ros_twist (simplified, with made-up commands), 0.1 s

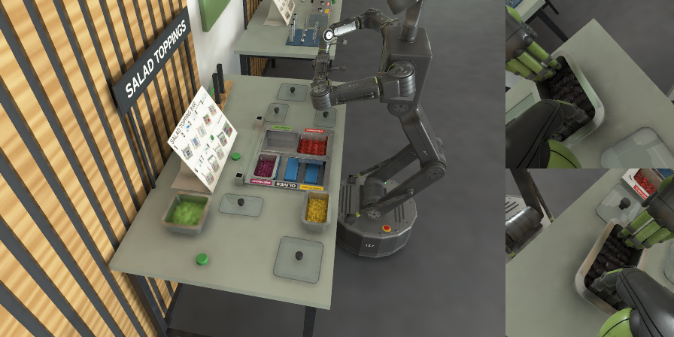R 367 -314 914, 2 -31 -95, -3 95 -31, 84, tips 15 -1 125, 22 98 125, 4 98 125, -12 97 121, -28 95 107. L 359 -86 914, -1 31 -95, -3 95 31, 85, tips 15 1 125, 21 -99 125, 4 -99 125, -13 -97 122, -26 -92 108. Base. Camera 295 1642 2019, 19 -70 -68, -98 -21 -5

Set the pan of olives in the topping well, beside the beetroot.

right_twist: {linear: {x: 0.000, y: 0.000, z: 0.000}, angular: {x: 0.00, y: 0.00, z: 0.00}}
right_gripper: {position: 0.070}
right_thumb: {thumb_x: 0.000, thumb_y: 0.000, thumb_z: 0.000}
right_index: {index_x: 0.000, index_y: 0.000, index_z: 0.000}
right_middle: {middle_x: 0.000, middle_y: -0.010, middle_z: -0.004}
right_ring: {ring_x: 0.000, ring_y: 0.000, ring_z: 0.000}
right_little: {little_x: 0.000, little_y: 0.000, little_z: 0.000}
left_twist: {linear: {x: 0.000, y: 0.001, z: -0.007}, angular: {x: 0.00, y: 0.00, z: 0.00}}
left_gripper: {position: 0.071}
left_thumb: {thumb_x: 0.000, thumb_y: 0.000, thumb_z: 0.000}
left_index: {index_x: 0.001, index_y: 0.014, index_z: 0.002}
left_middle: {middle_x: -0.001, middle_y: 0.016, middle_z: 0.007}
left_ring: {ring_x: 0.000, ring_y: 0.000, ring_z: 0.000}
left_little: {little_x: 0.000, little_y: 0.000, little_z: 0.000}
cmd_vel: {linear: {x: 0.000, y: 0.000}, angular: {z: 0.00}}
